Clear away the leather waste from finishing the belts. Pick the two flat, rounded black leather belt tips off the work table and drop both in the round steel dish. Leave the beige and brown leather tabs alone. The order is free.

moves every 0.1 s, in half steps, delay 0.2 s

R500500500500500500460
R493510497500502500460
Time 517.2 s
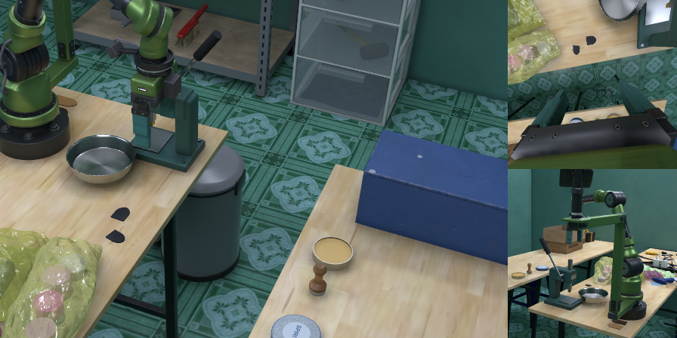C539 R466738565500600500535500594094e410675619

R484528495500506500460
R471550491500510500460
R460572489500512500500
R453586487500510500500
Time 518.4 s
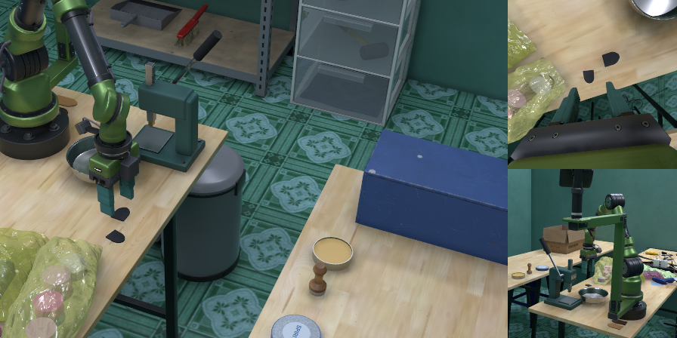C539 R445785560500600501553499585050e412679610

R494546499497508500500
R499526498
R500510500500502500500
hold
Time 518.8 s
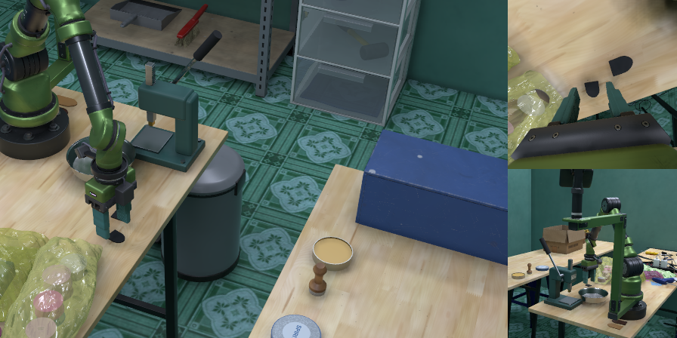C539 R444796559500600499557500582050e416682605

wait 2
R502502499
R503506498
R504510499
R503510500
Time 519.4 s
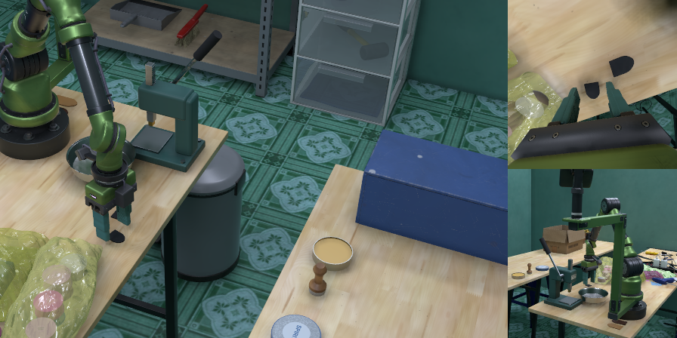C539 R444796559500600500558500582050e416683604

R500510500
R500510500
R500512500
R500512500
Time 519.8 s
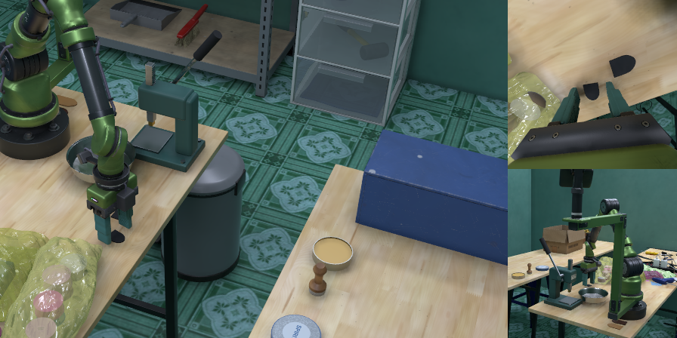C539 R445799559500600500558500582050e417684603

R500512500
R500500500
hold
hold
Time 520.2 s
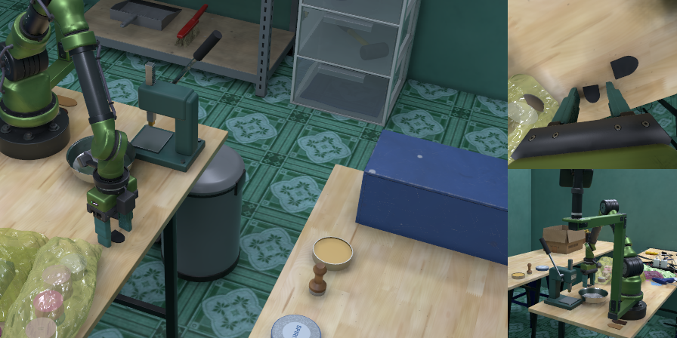C539 R445800559500600500558500582050e417684603

hold
hold
hold
R500500500500500500472
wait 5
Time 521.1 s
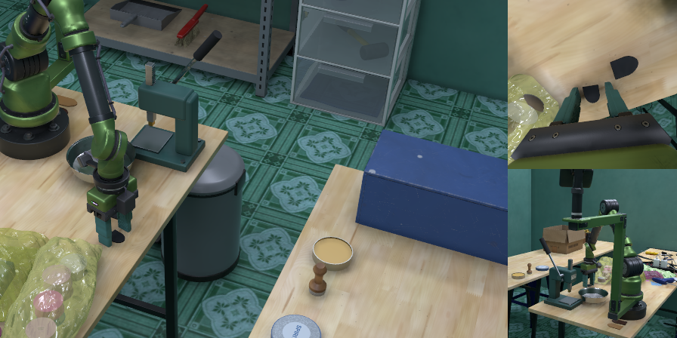C539 R445800559500600500558500582032e418684603

R500498500
R500484503500500500493
R497466510500500500504
R491450529501508502500
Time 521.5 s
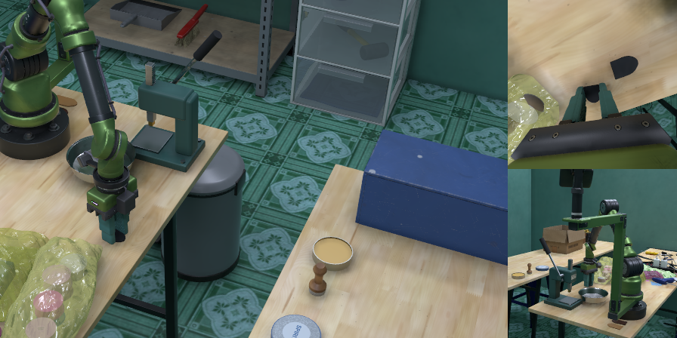C539 R445799559500600500558500582027e417684604

R485440548501518502500
R480444568501522502500
R475456585502524503500
R472468592502524503500
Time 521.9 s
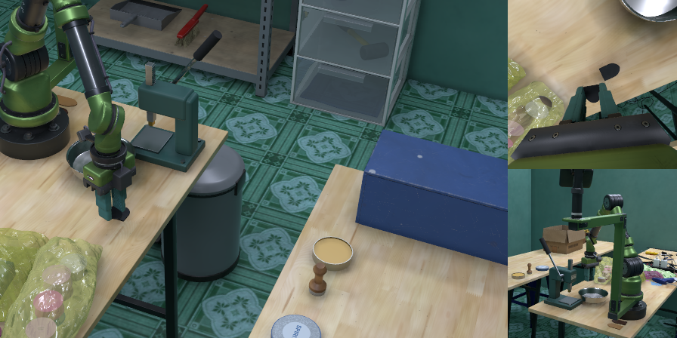C539 R442787569500600500566500575027e410676615

R472478594502524503500
R470490595502524503500
R471498597501524502500
R474504588501524502500
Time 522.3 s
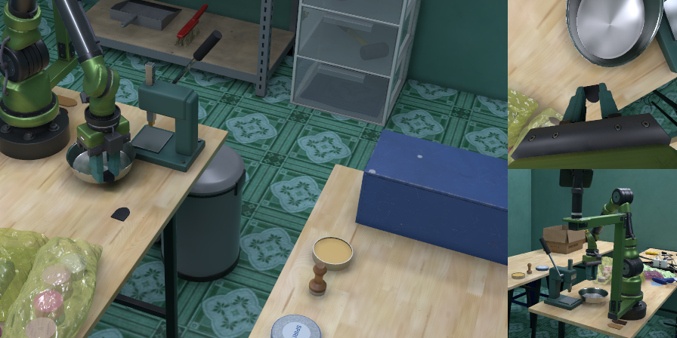C539 R436782590498600501579501562027e399670629

R476512576502524503500
R484518556502524503500
R490520534502522503500
R496514515501516502500
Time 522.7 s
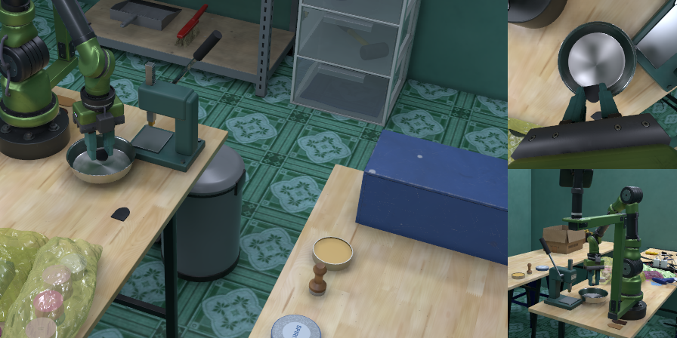C539 R431784606496600502589502546027e391669636

R499506506
hold
hold
R500518500501500502500
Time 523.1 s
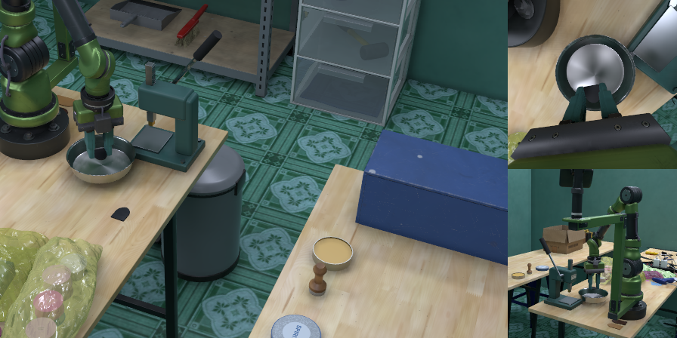C539 R430786608496600503592503540027e392669635

R500538500504500505500
R500542500
R500534497501500502513
R500518500
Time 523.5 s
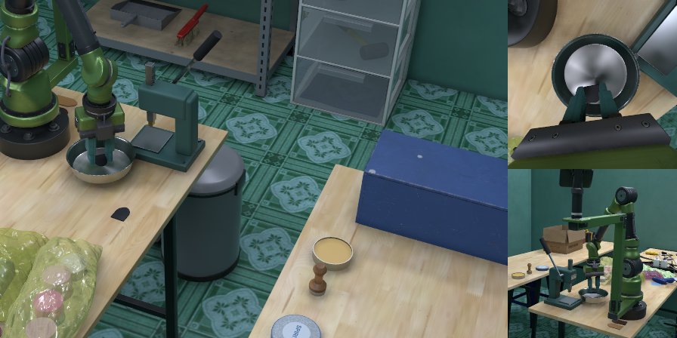C539 R430792608493600505592504540027e400670631

hold
R500500500
hold
hold
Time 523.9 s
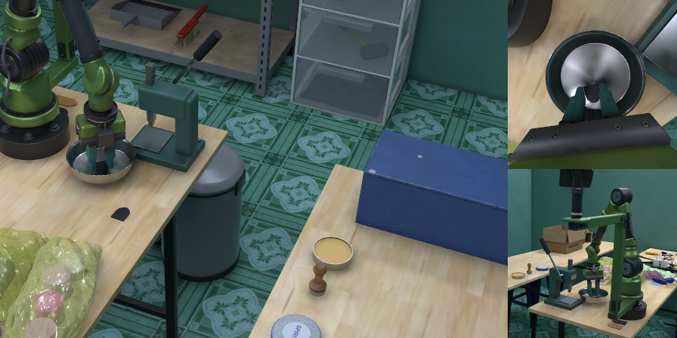C539 R430795608493600505592504540040e402671629

R500498500
R500486497500504500500
R504474492500510500500
R512466476497520500500
R520464459494530499514
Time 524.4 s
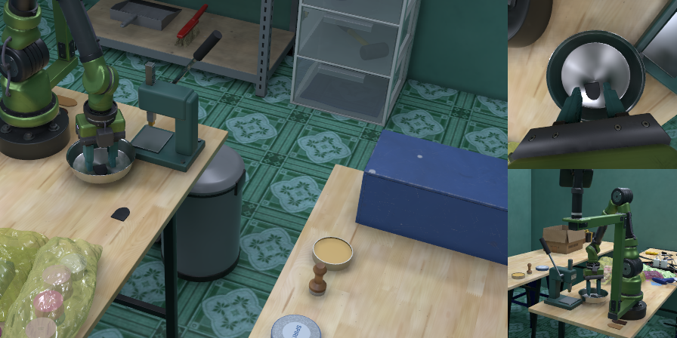C539 R431793608493600505593504538040e400670631

R526470444496536498500
R531480433496538498500
R533492427496536498500
R533504427496536498500
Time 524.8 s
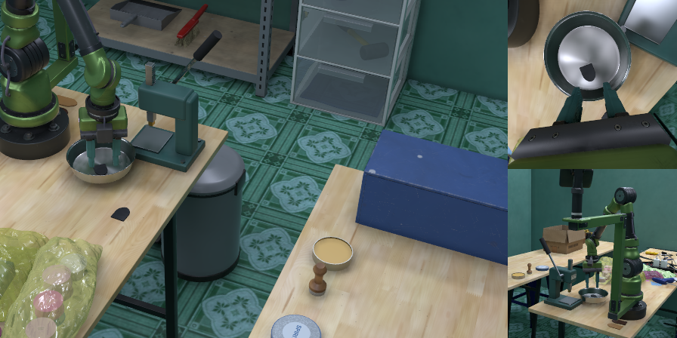C539 R435786598495600504599504515040e400670629

R533516429496536498500
R530526436496536498500
R524534451496534498500
R515538467496534495500
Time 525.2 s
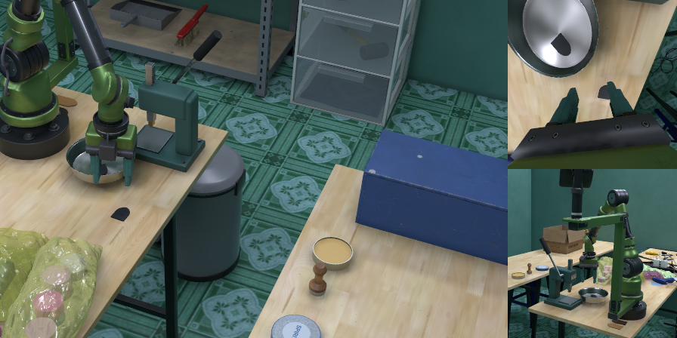C539 R442787582497600502599503487054e411674621

R509534481496530495500
R503524493498524497500
R502512499499514498500
R500504500
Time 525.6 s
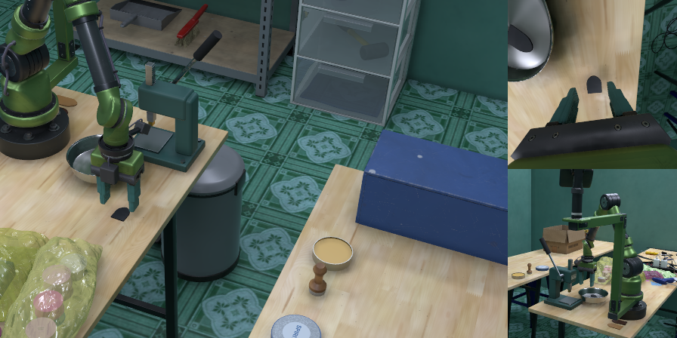C539 R445795576500600500593500464054e417678616

hold
hold
R503506500500502500500
R504512499
R503516500500504500500
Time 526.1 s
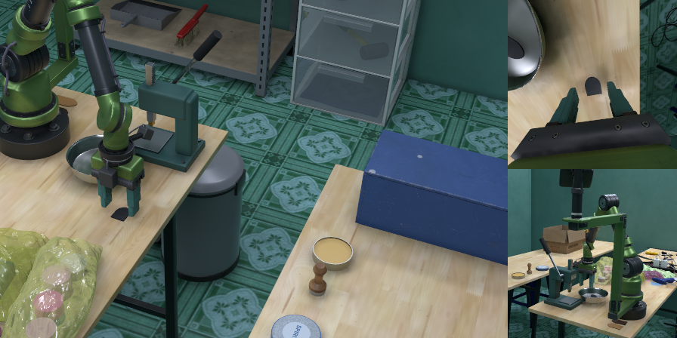C539 R445796576500600500592500460054e417678616

R503514500
R503512500500502500500
R500510500
hold
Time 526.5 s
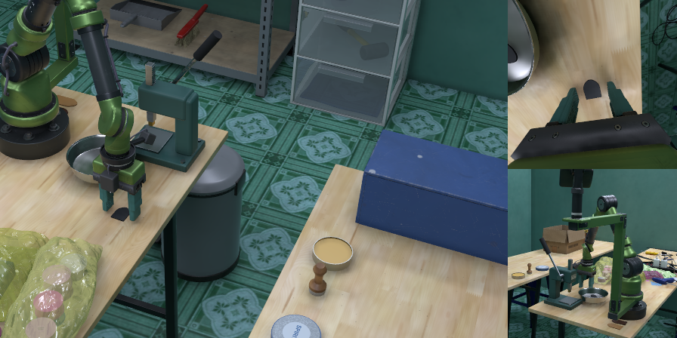C539 R446799576500600500591500458054e420680614

hold
hold
R500500500500500500470
hold
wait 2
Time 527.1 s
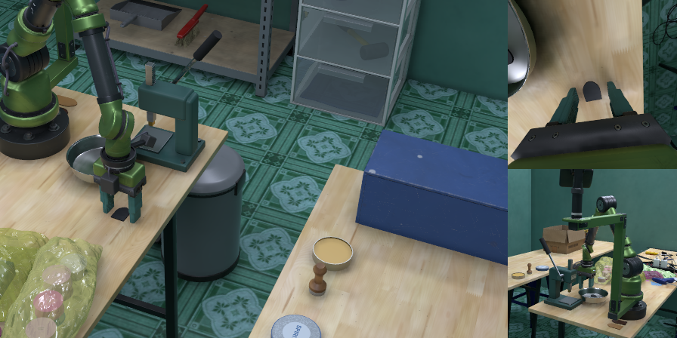C539 R446800576500600500590500457054e420680614

hold
hold
R501490502
R500470503500500500492
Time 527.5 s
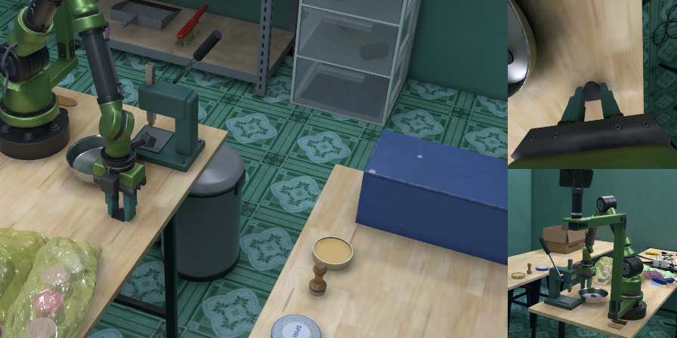C539 R446800576500600500590500457030e420680614

R495448514500494500500
R489430533501482502500
R483426552501472502500
R478434568501470502500
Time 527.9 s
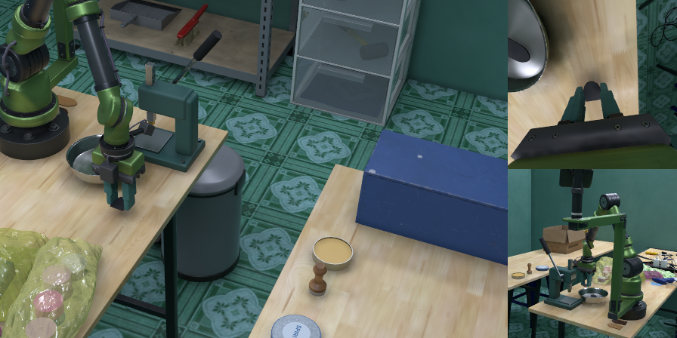C539 R445790579500600500593500463030e413675621

R473450582501470502500
R470464591502468503500
R471478590502468503500
R472494584501470502500
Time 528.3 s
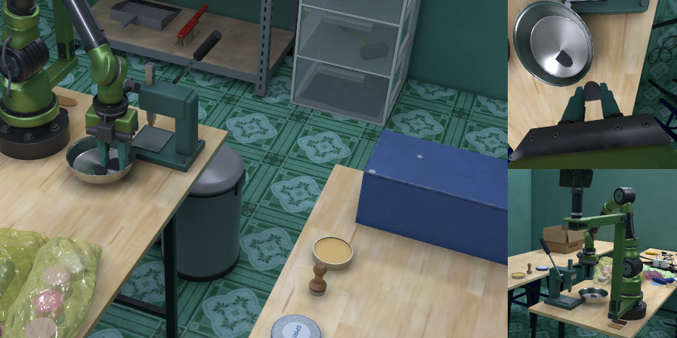C539 R439778596499600500599501486030e395669633

R478514568501470502500
R484532546503470500500
R492540526504470502500
R498538511503468500500
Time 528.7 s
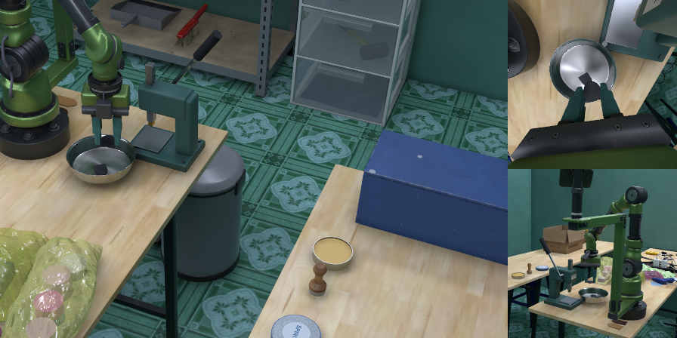C539 R435780611498600501600502509030e387668638

R500526503500476500500
R500512500500490500500
hold
hold
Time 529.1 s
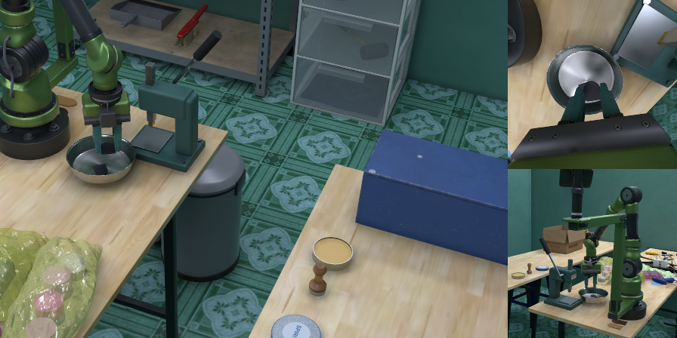C539 R434786612497600501597502526030e392669636

hold
R500518500501500502500
R500536500504500505500
R499540498
R499534498501500502513
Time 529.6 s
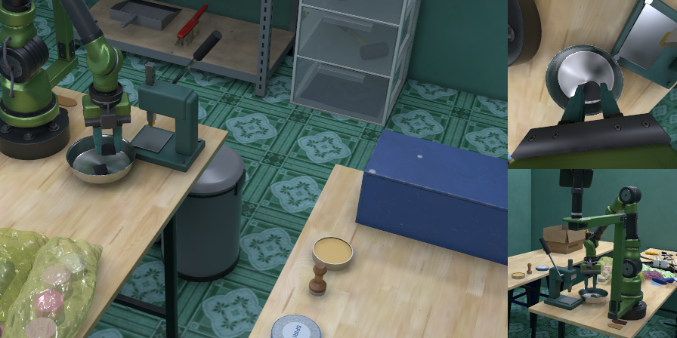C539 R434789612496600502597503526030e398669634

R500520500
hold
hold
R500496500
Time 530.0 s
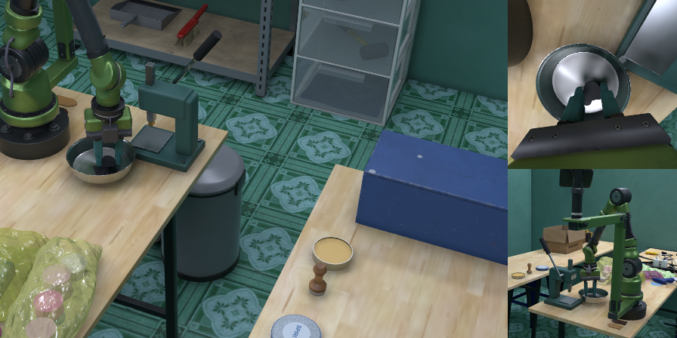C539 R434795612494600503597504526043e404671631

R500476500
R502450499501500502540
R508420497501500502540
R514400492500500500537
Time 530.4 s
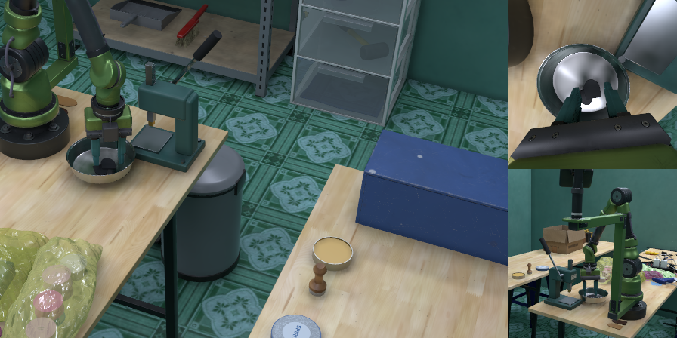C539 R434791612495600504597504526050e398669634

R521400488
R525412487
R525436487
R522458489
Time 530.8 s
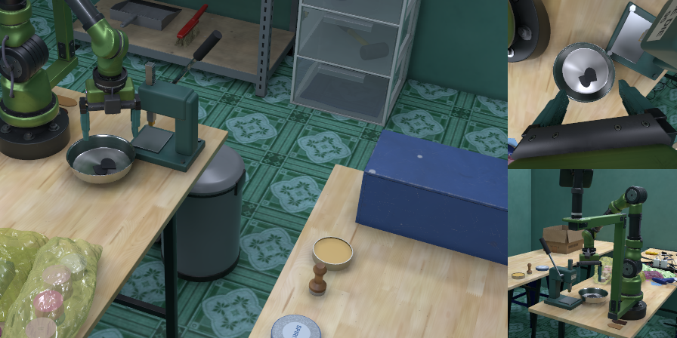C539 R438770610495600504597504526094e384668639

R513480493
hold
hold
hold
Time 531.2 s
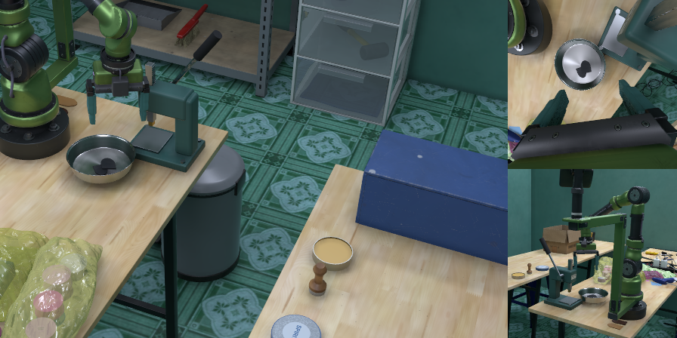C539 R441763608494600504597505526094e384668639

hold
hold
hold
hold
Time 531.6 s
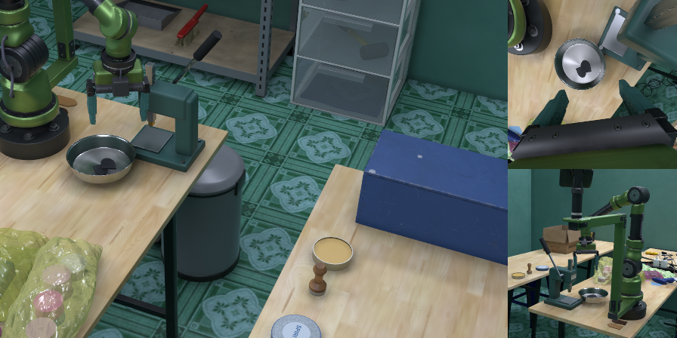C539 R441763608494600504597505526094e384668639

hold
hold
hold
hold
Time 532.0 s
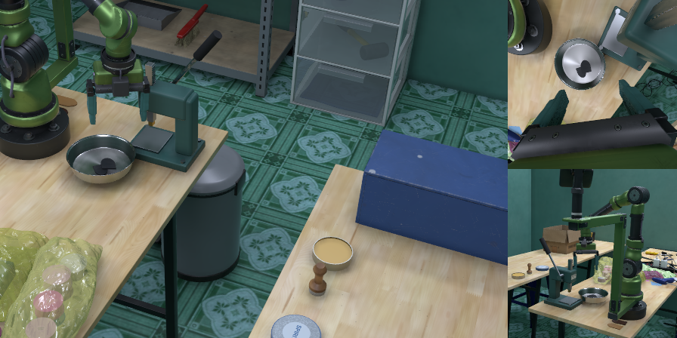C539 R441763608494600504597505526094e384668639

done
